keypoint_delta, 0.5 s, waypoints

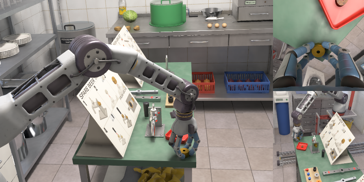R 134 736 1051, -1 100 0, 89 1 45, 19, tips 18 -18 146, 18 17 146, -18 18 146, -18 -18 147. Camera 754, -3 41 91, 100 7 0

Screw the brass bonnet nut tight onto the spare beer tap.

R498473504516501505483500495t500510496i500485494m500488495r500514495
